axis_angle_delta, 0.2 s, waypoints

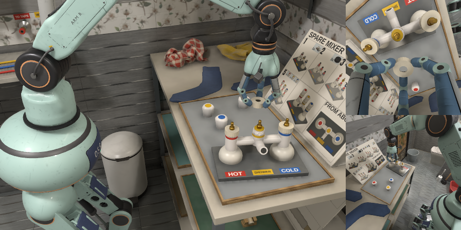R 575 -36 183, 0 1 -100, -66 75 0, 35, tips 0 -25 146, 22 12 146, -22 13 146. Base. Camera 366 -806 645, -4 84 -54, 100 1 -6

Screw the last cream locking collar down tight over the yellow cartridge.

position: -0.4 -5.5 -0.5; rotation: -0.01 0.00 1.00 25.3; gripper: 2.0; thumb: 0.0 0.8 -0.3; index: -1.1 -0.6 -0.5; middle: 1.2 -0.6 -0.5
base: 0.0 0.0 0.0
